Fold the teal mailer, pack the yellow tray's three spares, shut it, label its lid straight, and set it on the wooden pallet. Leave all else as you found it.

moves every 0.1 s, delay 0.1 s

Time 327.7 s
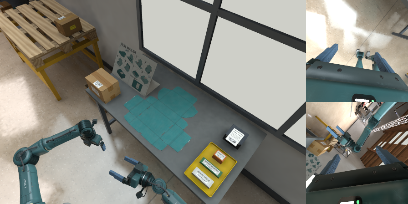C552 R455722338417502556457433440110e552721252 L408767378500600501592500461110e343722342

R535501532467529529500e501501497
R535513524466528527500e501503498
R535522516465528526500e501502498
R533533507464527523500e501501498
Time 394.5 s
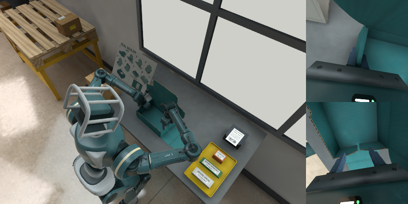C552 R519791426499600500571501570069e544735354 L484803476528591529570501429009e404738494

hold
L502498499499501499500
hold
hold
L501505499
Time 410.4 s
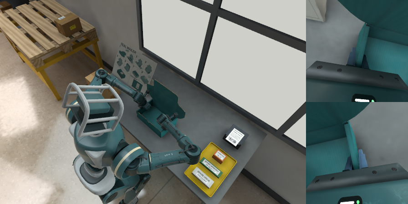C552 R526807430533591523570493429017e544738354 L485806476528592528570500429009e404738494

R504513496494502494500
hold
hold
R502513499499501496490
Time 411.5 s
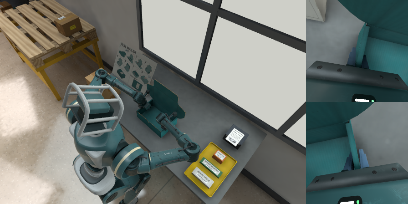C552 R526807430535592521570489429015e544738355 L485806476528592528570500429009e404738494

R502507499502502500500 L501502501501501499500
R500501502506502503513 L502502501501502499519
R499495503507501504500 L502498501
R497488502505500504500 L501489501501502499526
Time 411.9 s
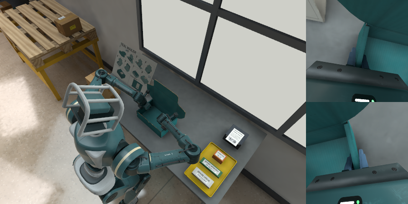C552 R526806430530592525569497428023e544739352 L485806476529592527569500428019e404738494

R491472498497500508500 L499470502
R485456493488500513500 L495452503500503501515
R482448488484498516500e499471506 L486446506498509504500e478470503
R485449481483494516505e499473500 L475449510495516507505
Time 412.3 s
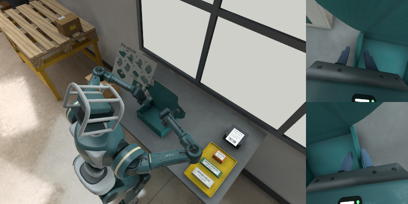C552 R520790428514598513570500428028e544731352 L483789478529593525564501423043e399729495

R499460468486485512500e502483481 L463457514493522510500
R514474456490478508510e504492462 L456465518492527512504
R524488449495474504500 L454470519491528513500
R529497448498473501508 L455473518491528513503
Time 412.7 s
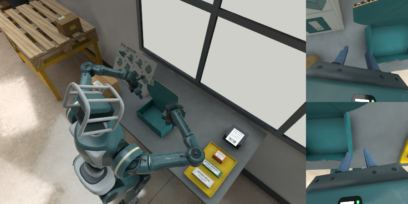C552 R524778411500600501587500451039e545726338 L465772485519598506533499406052e381723495

R531502448499473500500 L463479515493524511500
R532503449499473499508 L472485511494519509500
R532503449499473499500 L482491508496511506500
R532503449499473500508 L490495505
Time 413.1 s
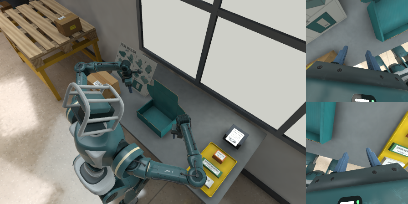C552 R538779389500600500599500488055e542730314 L453765490506600493506493400055e375722495

R532503449499473500500 L495498503
R532503449499473499508
R532503450499473499500 L500500500
R532504450500473499508
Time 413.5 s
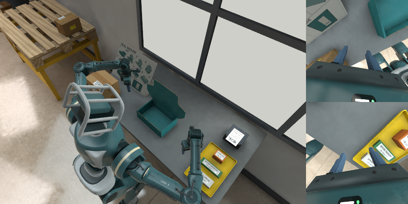C552 R552780368500600500596500528070e533732295 L451764491506600493506493400055e374722495

R532504450500474499500
R531505451499474499507
R528512455499476500500
R524521461499479500500
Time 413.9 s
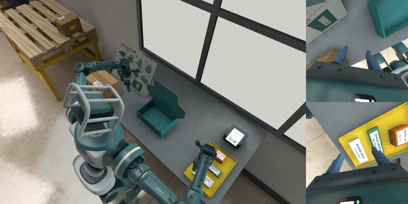C552 R565783347499600500579500561085e524733284 L451764490506600493506493400055e374722495

R516528475499486499500e492504492
R507529489e497504497
R502519498500498499500
hold
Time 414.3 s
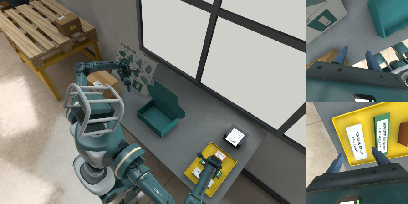C552 R569793340500600500571500571085e521734282 L451764491506600493506493400055e374723494

R500501500500500500500
hold
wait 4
L499499500
hold
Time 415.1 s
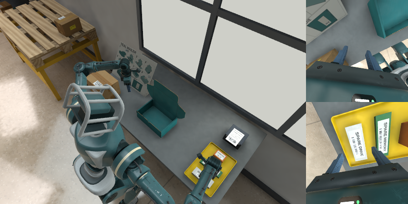C552 R569794340500600500571500570085e521734282 L451764490506600493506493400055e374723494

hold
hold
R500510501500500500496
R500520502500500500491
R501525502
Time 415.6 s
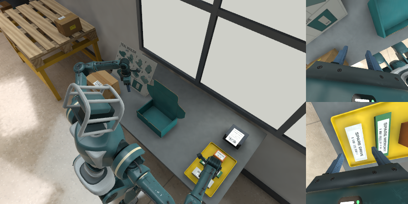C552 R569796340500600500571500571085e522734282 L451764490506600493506493400055e374723494

R501524502500499500488
R500521502
R500518501
R501510501
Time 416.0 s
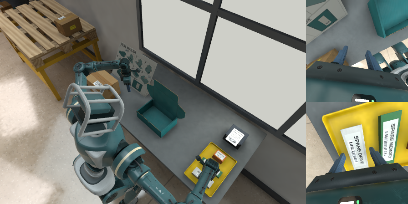C552 R569806341500600500570500571073e524735284 L451764490506600493506493400055e374723494

hold
R500500500
R499500499500500500480
hold
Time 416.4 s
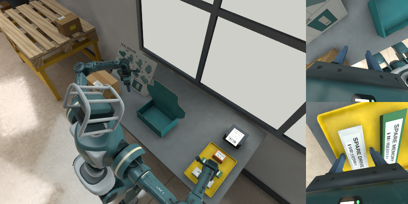C552 R569808341500600500570500571073e524735284 L451764490506600493506493400055e374723494

R500500500
hold
R500500500500500500484
R500500500
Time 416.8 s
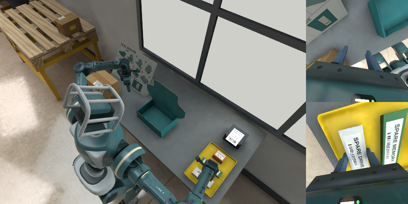C552 R569808341500600500570500571050e524735284 L451764490506600493506493400055e374723494

hold
hold
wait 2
R500479500
R499459501500501500500
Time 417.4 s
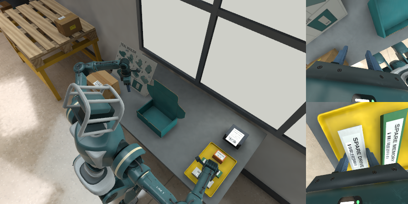C552 R569805341500600500570500571049e523735283 L451764490505600493506493400055e374723494

R495448508500505500500
R489451518500509500500
R480465533500516500500
R472481545500523501500
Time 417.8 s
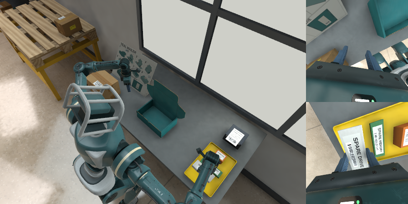C552 R565785349500600500579500561049e525734285 L451764490506600493506493400055e374723494

R468490551500527501500
R468493552501527501500
R467495552501527501500
R467495552501528501500e523497539 Le501500500
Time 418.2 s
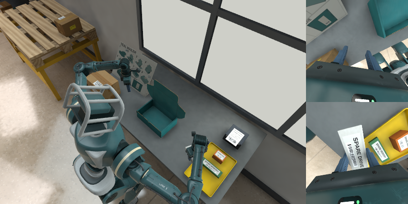C552 R551782371500600500597500526049e534735298 L451764490506600493506493400055e374723494

R467494552501528500500
R468493552501528500500
R468495552501527501500
R468495552500526501500
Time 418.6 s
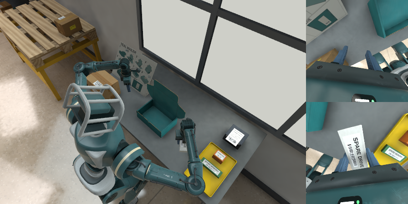C552 R537780393500600500599500485049e543733318 L451764490506600493506493400055e374723494

R466496550500523501500e509494557
R465496550501519500500
R464498549501515500500
R463499549501513500500
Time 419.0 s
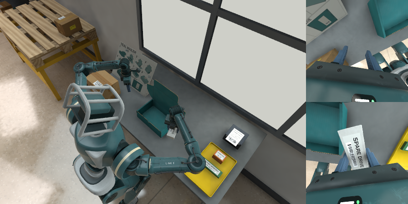C552 R522778415500600499591499458049e545731344 L451764490506600494506493400055e374723494

R463499549501512501500
R463499549501511501500e486495555
R463499548501511500500
R463499548501511500500 L500500500
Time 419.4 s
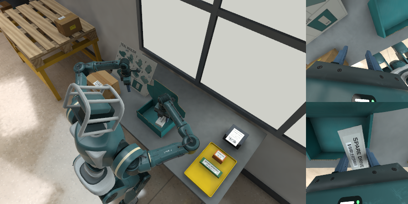C552 R506778435500600499582500443049e539730368 L451764490505600493506493400055e374723494

R463500549500511500500
R465504548500511500500
R472520539501509500500
R480537529502507500500e480517525
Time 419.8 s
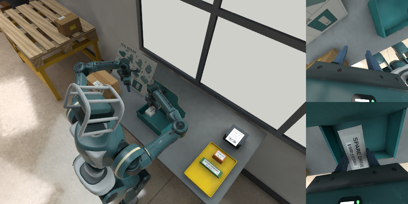C552 R491782455500600499572499431049e527731389 L451764491506600493506493400055e374723494

R491549516e489523512
R499553506e496526503
R503548501e499524499
R503538500500500500500e498519500
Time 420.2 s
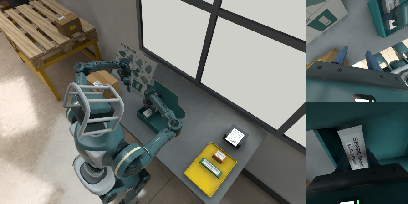C552 R488803459500600500570500428049e523742392 L451764490505600493506493400055e374723494

R501520500e498509501
R500507500
hold
R501500499
R501500499500500500510
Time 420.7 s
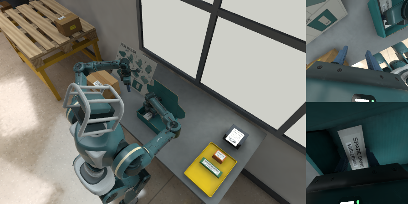C552 R489808459500600500570500428049e523744392 L451764490506600493506493400055e374723494

R501500500500500500509
R500500500
hold
R500496499
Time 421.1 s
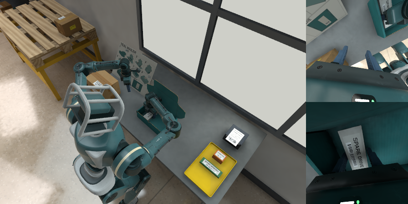C552 R489808459500600500570500428058e523744392 L451764490506600493506493400055e374723494

R499477497
R499455495
R500444492500499500500
R504445486500498500503e510470490 Le500501500
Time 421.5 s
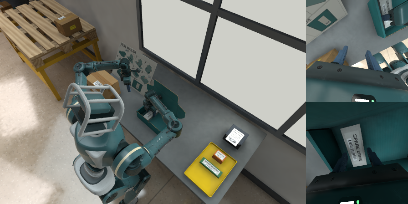C552 R489795457500600500570500428058e525737391 L451764490506600493506493400055e374723494

R515456474500495500500
R526469463499492500500
R534484456499490500500
R537495454500489500503
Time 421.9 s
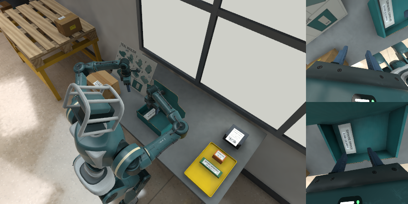C552 R496778445500600500576500435061e535730377 L451764490506600493506493400055e374723494

R538500453499489500500
R539501452499488500500e520502445
R539501452499488500500e516501442
R539502452499488500504e511502442
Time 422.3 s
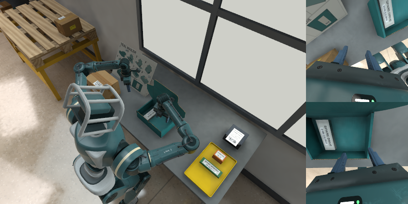C552 R513777425500600501586500449064e544731353 L451764491506600493506493400055e374723494

R539502454499487500500e506503444
R540501455499486500500
R541501455499483500500
R543502456499479499503
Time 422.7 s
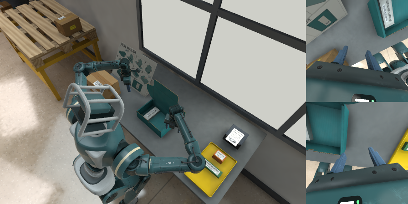C552 R530778406499600500594501467068e545732329 L451764490506600493506493400055e374723494

R544503458500476499500
R545503460500474499500
R546504461499473499500
R546503460499472499503
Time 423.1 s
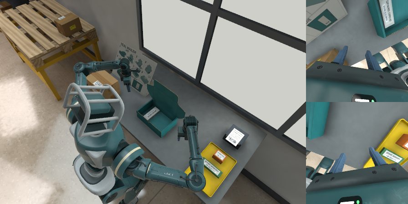C552 R549779388500600501600500502071e541734311 L451764490506600493506493400055e374723494

R546503460499472499500
R546503460499472499500
R546504461499472499500
R544506462499473499500
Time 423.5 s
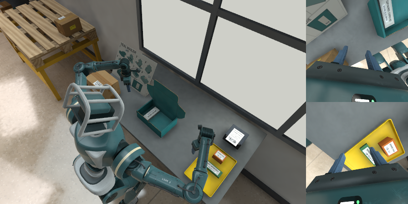C552 R569780371500600500591500542074e537735302 L451764490506600493506493400055e374723494

R539516466500476499500
R533526472500480499503
R520532482499488499500e499501498 Le500501500
R508531493499495500500
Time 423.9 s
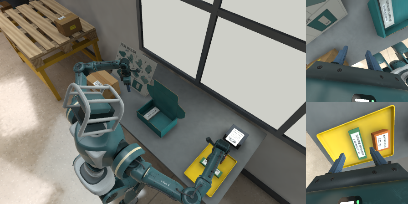C552 R584789357500600500573500568077e535736299 L451764490506600493506493400055e374723495

R502519500
R500508501
R500501500500500499500
R500500500
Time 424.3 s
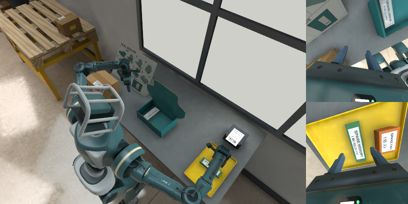C552 R585795356499600500571501570077e535736300 L451764490506600493506493400055e374723495

hold
hold
R500509501500499500495
R501517501500499500491
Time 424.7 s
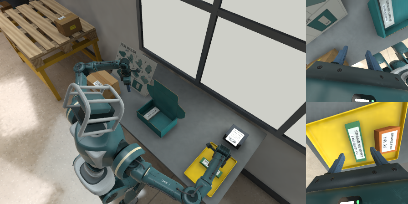C552 R585797357500600500571500571074e535736300 L451764490506600493506493400055e374723495

R501521501
R501520501500500500497
R500518501
R500516501
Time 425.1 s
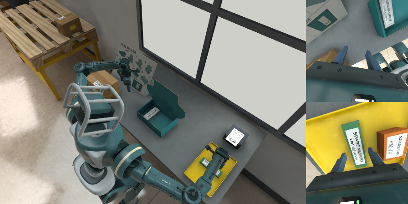C552 R585805357500600499571500571065e536738301 L451764490506600493506493400055e374723495

R500510501
hold
hold
R500500499500499500480
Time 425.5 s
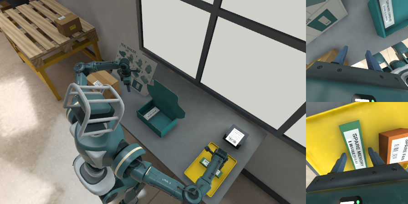C552 R585808357500600499571500571065e536739301 L451764490506600493506493400055e374723495

hold
R500500500
hold
R500499500500500500484
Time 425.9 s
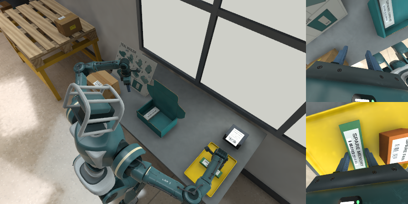C552 R585808357500600499570500571045e536739301 L451764490506600493506493400055e374723495

hold
hold
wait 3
R500479500
R499458502501501500500
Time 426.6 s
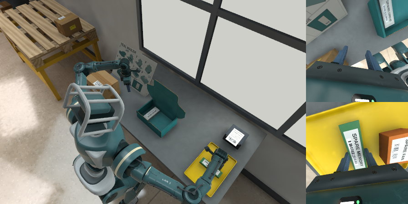C552 R585807357500600499570501571043e536738301 L451764490506600493506493400055e374723495

R491447508501506500500
R481451515500511501500
R468466527500519501500
R458482537500525501500
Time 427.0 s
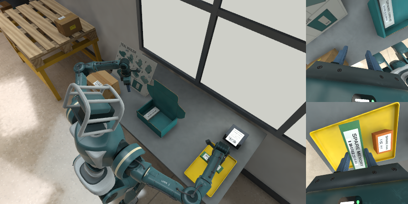C552 R580786361500600500578500563043e536735300 L451764490506600493506493400055e374723495

R452491541500528501500e508496513
R451494542500529501500e510497518
R451495542500529501500e511498523
R451495542501529501500e512499528
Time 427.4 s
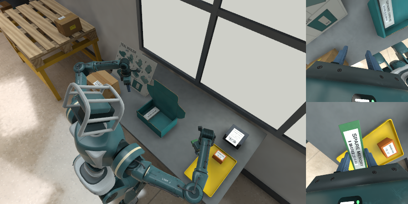C552 R560782379500600500597500526043e540734308 L451764490506600493506493400055e374723495

R451494542501529501500e511498533
R451494542501529501500e511497539
R453495544500529501500e510496545 Le500501500
R455496545500528501500e508494551
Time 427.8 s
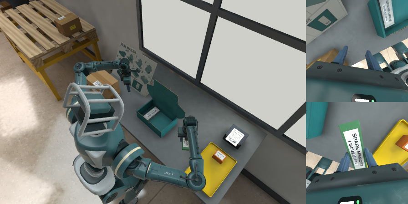C552 R539779397500600500599500483043e544733325 L451764490506600493506493400055e374723495

R458497548501526501500e505497554
R462497551501524501500e500496559
R465499553501523501500
R467502553501522500500
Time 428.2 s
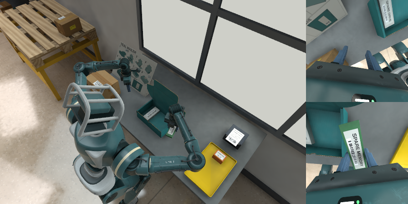C552 R522778417500600499586500449043e545731350 L451764490505600493506493400055e374723495

R472516546501518500500
R479535536500514500500
R490549521501508500500
R498554508501503500500
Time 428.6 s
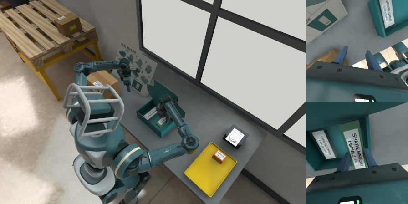C552 R511788435500600499571499429043e540737367 L451764491506600493506493400055e374723494

R502550501e499523498
R502541499e499516498
R502523500
R501508500
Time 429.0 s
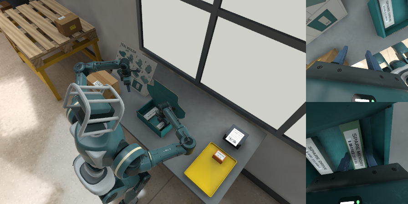C552 R511807436500600499570500428043e540744367 L451764491506600493506493400055e374723495

R501500500
hold
hold
hold
R500500500500500500510
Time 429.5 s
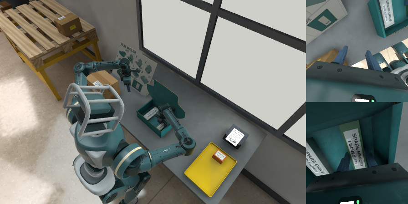C552 R511808436500600500570500428043e540744367 L451764490506600493506493400055e374723495

R500500500500500500509
hold
hold
R498488500
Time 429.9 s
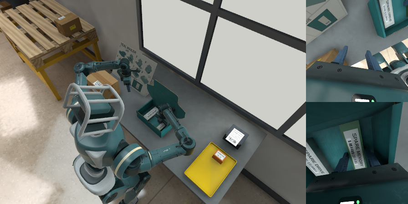C552 R511808436500600500570500428052e540744367 L451764490506600493506493400055e374723495

R495466500
R495449498 L500500500
R496444495500498500500
R503450485500494500503
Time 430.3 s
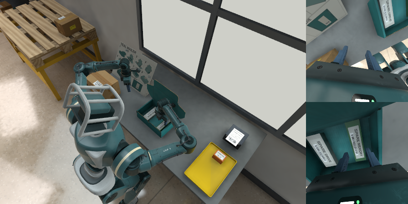C552 R509789435500600500571500429052e540736366 L451764491506600493506493400055e374723495

R515461471500489500500e510478469
R526475459500485500504e512486455
R532490454499482500500
R535499453499480500503
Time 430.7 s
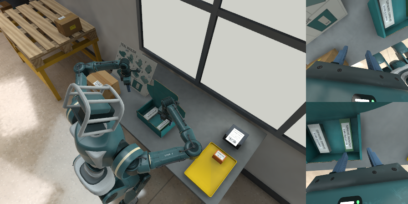C552 R519778420500600501584500445058e545731349 L451764490506600493506493400055e374723495

R538501455499479500500
R543501459499478500504
R547502464499477499500
R550503469499476499504
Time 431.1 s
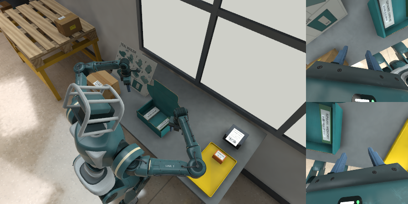C552 R537778402500600500597500475065e545733328 L451764490506600493506493400055e374723494

R553503474499475499500e495499473
R554503476500475499503
R555503477500475499500
R555503477499474499504
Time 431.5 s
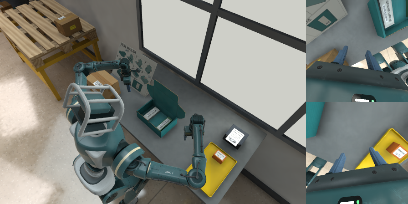C552 R560779392500600500599500511072e543733318 L451764490506600493506493400055e374723495

R555503477499474499500
R554503477499474499504
R554503477500475499500
R552504479500475499503
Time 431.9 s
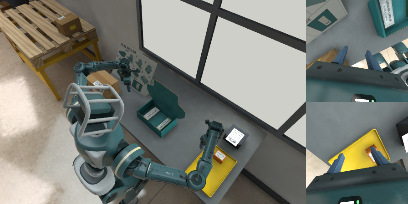C552 R583781382499600500588501547080e543734318 L451764490506600493506493400055e374723495

R550507480500476499500e503498514 Le501500500
R541513484499481499500
R527520490499488499500
R514520496500493499500
